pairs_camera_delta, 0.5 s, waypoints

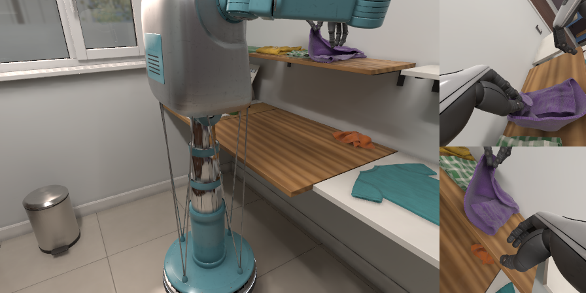R 444 -394 1054, 10 87 47, 72 -39 57, 28, tips 15 26 124, 21 68 125, 4 69 125. L 437 -534 1235, 37 89 26, -86 22 47, 0, tips 17 -38 125, 22 -52 126, 3 -48 125. Base. Camera 1328, -2 -91 -41

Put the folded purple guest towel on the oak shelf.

R: position x=-7 y=-19 z=+59 rotation rx=-2.4 ry=+0.8 rz=+3.5 grip=+1 thumb thumb_x=+0 thumb_y=-1 thumb_z=+0 index index_x=+0 index_y=+0 index_z=+0 middle middle_x=+0 middle_y=+0 middle_z=+0 | L: position x=-3 y=-2 z=+10 rotation rx=+0.0 ry=+1.6 rz=+0.7 thumb thumb_x=+3 thumb_y=-41 thumb_z=-23 index index_x=-3 index_y=+27 index_z=-14 middle middle_x=+2 middle_y=+13 middle_z=-8 | base forward=+0 left=+0 turn_left=+0.0
